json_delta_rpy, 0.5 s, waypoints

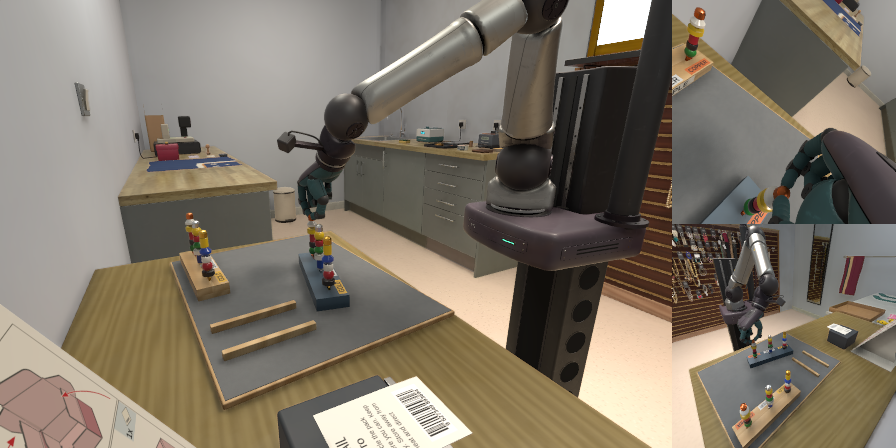R 547 -44 119, 1 1 -100, 23 -97 -1, 2, tips 19 34 107, 18 58 108, 6 45 63, -10 42 56, -22 42 51. Base. Camera 704 667 334, -27 -92 -30, -96 29 -2

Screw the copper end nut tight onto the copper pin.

{"arm": {"position": {"x": -1.0, "y": 3.6, "z": -0.7}, "rotation": {"roll": -0.5, "pitch": 0.4, "yaw": -66.3}, "grip": 0.00, "thumb": {"thumb_x": 2.0, "thumb_y": 23.1, "thumb_z": -15.8}, "index": {"index_x": 5.7, "index_y": -22.7, "index_z": -17.5}, "middle": {"middle_x": 0.0, "middle_y": -0.3, "middle_z": -0.2}, "ring": {"ring_x": -0.1, "ring_y": -0.2, "ring_z": 0.3}, "little": {"little_x": 0.6, "little_y": -0.4, "little_z": 0.2}}, "base": {"forward": 0.0, "left": -0.1, "turn_left": 0.0}}
